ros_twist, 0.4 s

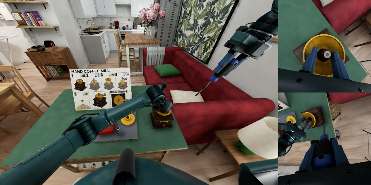R 412 -370 1237, 6 29 -96, -6 -96 -29, 33. L 461 -191 985, 35 -42 -84, -76 -65 1, 31. Base. Head -6 40. Camera 114 -9 1407, 76 -8 -64, -11 -99 0

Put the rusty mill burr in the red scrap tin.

right_twist: {linear: {x: 0.000, y: 0.000, z: 0.000}, angular: {x: 0.00, y: 0.00, z: 0.00}}
right_gripper: {position: 0.000}
left_twist: {linear: {x: 0.000, y: 0.000, z: 0.000}, angular: {x: 0.00, y: 0.00, z: 0.00}}
left_gripper: {position: 0.000}
cmd_vel: {linear: {x: 0.000, y: 0.000}, angular: {z: 0.000}}
head: {pan: 0.00, tilt: 0.00}
